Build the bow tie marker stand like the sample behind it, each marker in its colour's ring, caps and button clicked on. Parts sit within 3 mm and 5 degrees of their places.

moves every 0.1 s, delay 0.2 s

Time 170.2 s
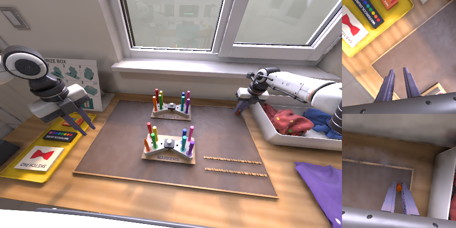C547 R601625372502599517599500489015e598541288 L418594316500600500558500582025e368525260

R497466498500498500500
R493457497500498500500
R489453494500497500500e509470493
R483453491500495500500
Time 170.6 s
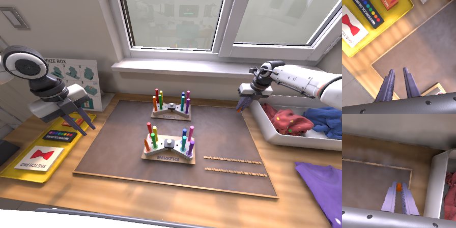C547 R601616372502598517600500490015e601535286 L418594316500600500558500582025e368525260

R476457487499495500500
R469463484499495501500
R463471482499494501500
R459478480499494500500
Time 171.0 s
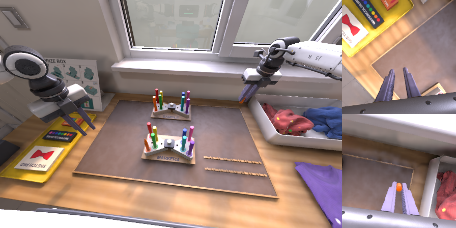C547 R594596368501598518600499496015e605523282 L418594316500600500558500582025e368525260

R456485478499494500500
R454490477500494501500
R454495476500495501500e497488498
R454498476499495501500
